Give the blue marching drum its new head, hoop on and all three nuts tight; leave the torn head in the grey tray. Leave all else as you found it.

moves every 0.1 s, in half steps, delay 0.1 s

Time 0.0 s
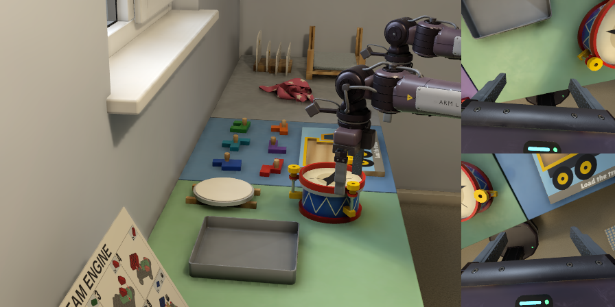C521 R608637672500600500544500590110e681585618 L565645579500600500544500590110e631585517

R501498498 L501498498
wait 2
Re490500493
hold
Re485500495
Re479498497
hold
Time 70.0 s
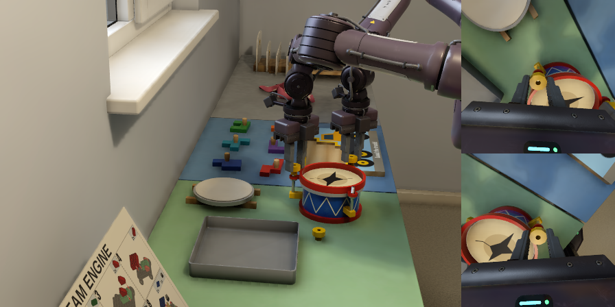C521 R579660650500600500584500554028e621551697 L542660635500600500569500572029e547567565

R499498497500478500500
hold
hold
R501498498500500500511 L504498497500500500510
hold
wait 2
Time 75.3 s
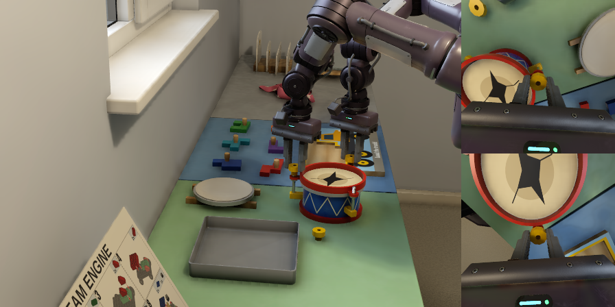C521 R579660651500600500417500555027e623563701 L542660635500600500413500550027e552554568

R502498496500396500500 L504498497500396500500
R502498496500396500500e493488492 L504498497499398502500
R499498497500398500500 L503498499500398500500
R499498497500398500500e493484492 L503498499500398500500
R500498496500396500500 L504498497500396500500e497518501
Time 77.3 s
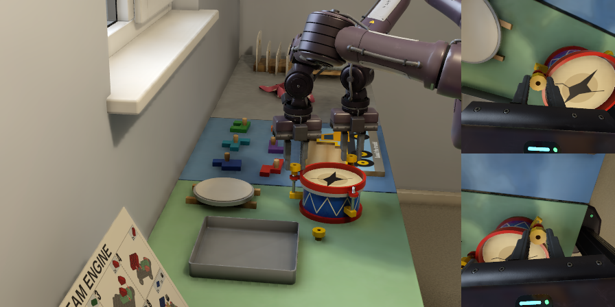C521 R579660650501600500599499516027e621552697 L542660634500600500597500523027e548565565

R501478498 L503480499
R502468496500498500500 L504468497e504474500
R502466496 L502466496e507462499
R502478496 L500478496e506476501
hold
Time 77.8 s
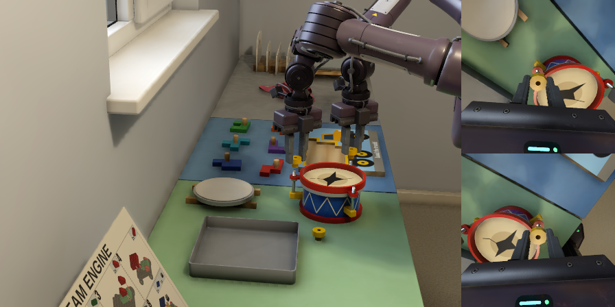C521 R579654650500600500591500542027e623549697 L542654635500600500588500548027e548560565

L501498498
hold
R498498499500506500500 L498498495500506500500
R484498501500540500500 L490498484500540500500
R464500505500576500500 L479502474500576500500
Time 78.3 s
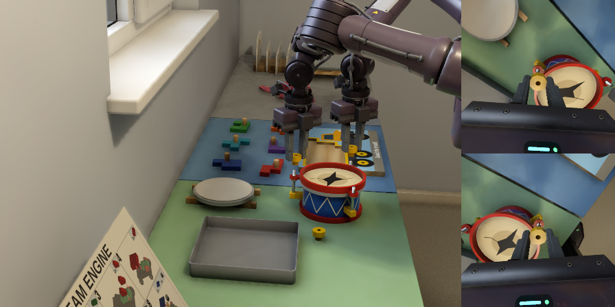C521 R578653650500600500592500540027e623549697 L542654634500600500589500546027e549559565

R440502508500592500500 L471516463501592498500e497482483
R418504513502596501500 L468532457501594498500e495486482
R408506515502596501500 L465540458502594501500e495494487
R406514514502594501500 L468544460502596501500
R412530515501594503500 L470544461500596500500e487524485
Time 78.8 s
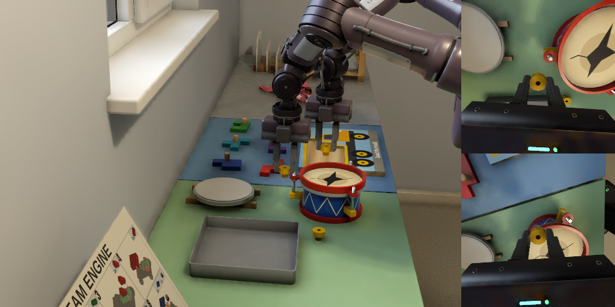C521 R560655654501600500591499460027e614554694 L534660625501600500594499467027e548555560

R422548513501596503500 L470544461500596500500e481542480
R437568511499596502500 L470548461500596500500e482544478
R447578507501596503500 L471548463501596503500e485546481
R461578507502594501500 L476550468501596503500e487548485
R473570505502588501500 L481550475500590500500e491546491
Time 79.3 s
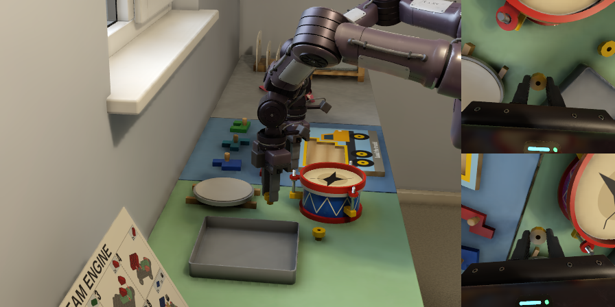C521 R540670657500600499524499403027e602569686 L525673615500600500532500405027e543563554

R486554502501556503500 L490542484500556500500e496544498
R497536501 L498530495
R503516499 L503512499
L503502499500500500500
hold
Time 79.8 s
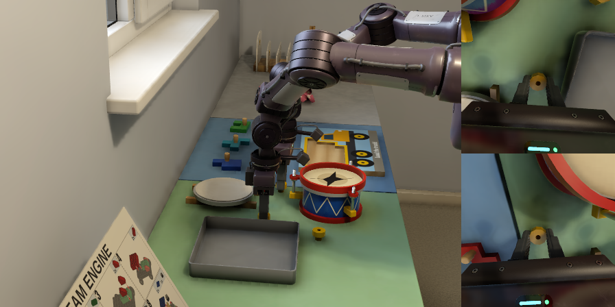C521 R536683658500600500482500402027e598579682 L522683612500600500489500401027e542572552

hold
hold
hold
R502500501
hold
hold
hold
R503500499500500500533 L501500498500500500515
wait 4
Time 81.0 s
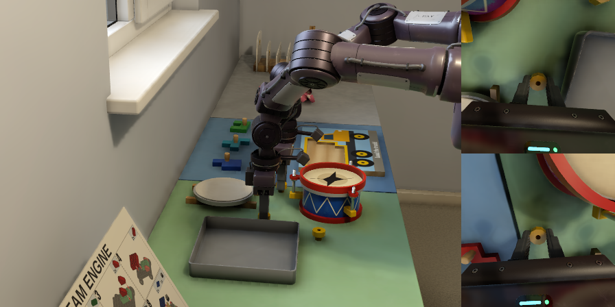C521 R536683658500600500482500402027e598579682 L523683612500600500489500401027e542572552

hold
hold
hold
R502490501 L503490499
R502474501 L504474497
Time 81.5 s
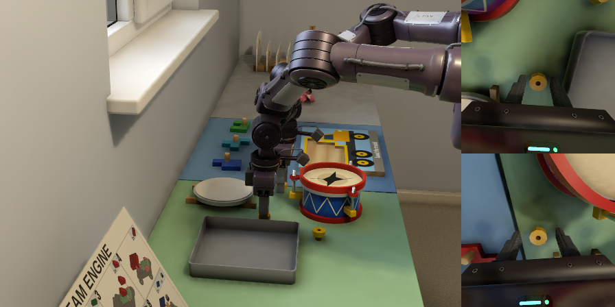C521 R536683658500600500482500402060e598579682 L522683612500600500489500401042e542572552

R508460506500524500500 L513456500500506500500
R515452514500564500500 L529444501500518500500
R521450526500592500500 L545436504500526500500
R526454533500600500500e524478528 L555436507500528500500
R528458534500600500500e522460522 L561440508500528500500e504480502
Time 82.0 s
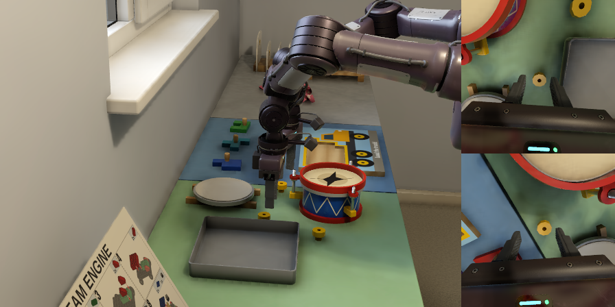C521 R538673662499600500444500417060e603577688 L528671613500600500478500403042e542563549

R528458534500602500500e522458520 L564446507500528500500e510462503
R528458534501602498500e524466519 L568456507500528500500
R530458535500600500500e525470517 L572464509500528500500
R526462533500600500500e524470514 L565476508500528500500
R523468527498602499500e521482512 L552486503498528499500
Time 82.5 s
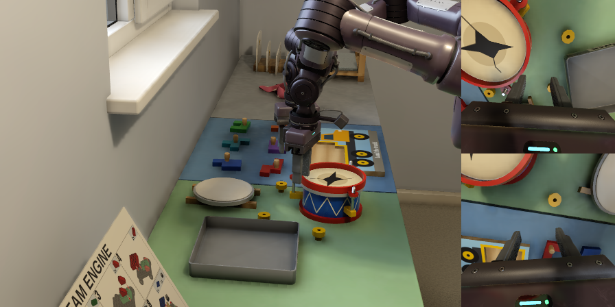C521 R546662672499600500400499498060e612566695 L546658615500600500453500412042e545553549

R514478516500578500500e509488504 L530492502498520499500
R506490505500538500500 L513498500501510498500
L504500497
hold
hold
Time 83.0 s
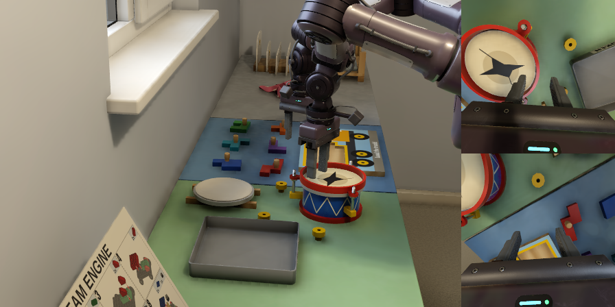C521 R549657676500600500414500551060e616563697 L553656616500600500440500420042e546551551

hold
hold
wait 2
L501510498
L504524497
L504530497
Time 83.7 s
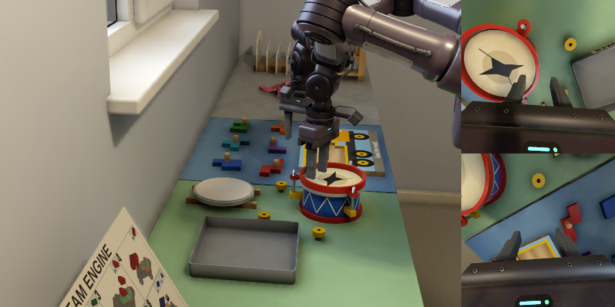C521 R549657676500600500414500550060e616563697 L553657616500600500440500420042e546551551

L503528499
L503526499
L501520498
L501510498
hold
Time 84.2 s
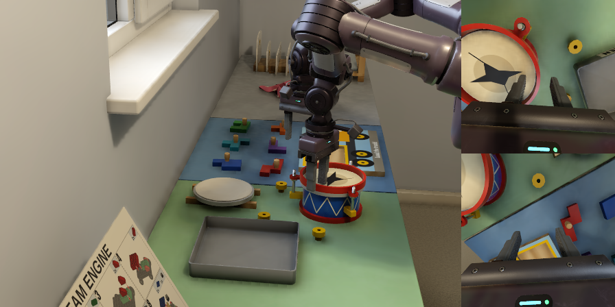C521 R549657676500600500414500550060e616563697 L553664616500600500440500420042e545556553

L502500496
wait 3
L501498498500500500460
L501498498500500500460
L501498498500500500460
hold
hold
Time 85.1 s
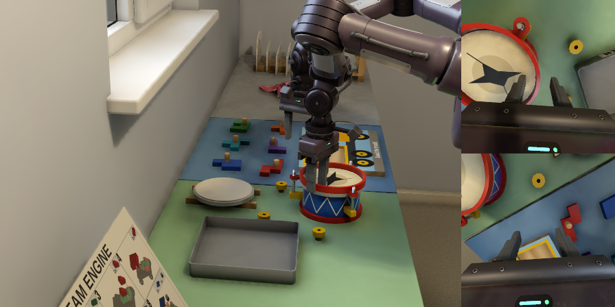C521 R549657676500600500414500550060e616563697 L553665616500600500440500420037e545556553

L502498496500500500471
hold
hold
L501494498
L501484498
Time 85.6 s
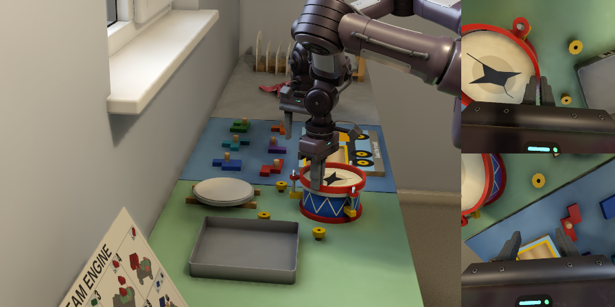C521 R549657676500600500414500550060e616563697 L553665616500600499440500420006e545556553

L501474498
L501468498
L501466498
L501464498
L502472496
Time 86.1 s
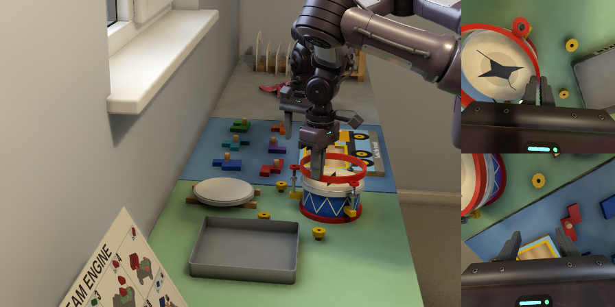C521 R549657676500600500414500550060e616563697 L553657616500600500440500420006e545553552

hold
hold
hold
L501498498
L502498496502502501500
L503492481502518501500
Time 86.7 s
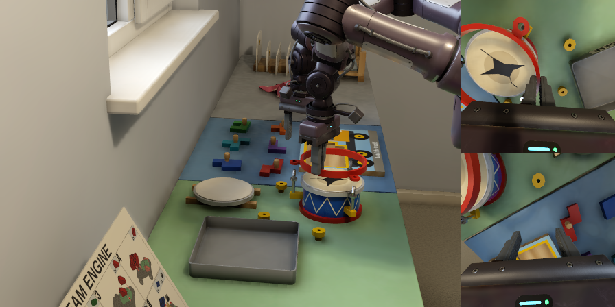C521 R549657676500600500414500550060e616563697 L553655616500600499440500420006e546551551

L505488462500534500500
L507490436500540500500
L508496415500540500500e497478434
R502498496 L509498404500540500500e500480427
L512498403500540500500e503484421
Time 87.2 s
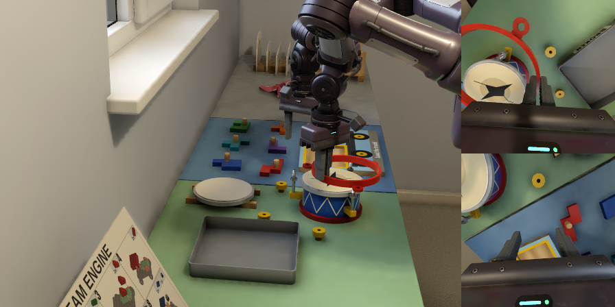C521 R549657676500600500414500550060e616563697 L555653601500600500417500444006e545546540

L512502403500542500500e507488419
L509510409499542497500e507500423
L508536430498540499500e493534443
L504564455500538500500e480566468
L504584478500524500500e473590487
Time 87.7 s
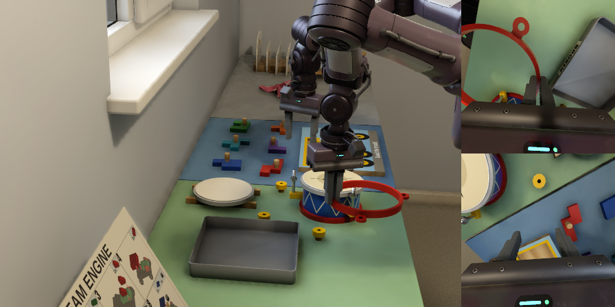C521 R549657675500600500414500550060e616563697 L557659579500600500402500479006e546546519

L502590492e476604499
L501586498e483594503
L503574499e490568511
L503552499
L503534499
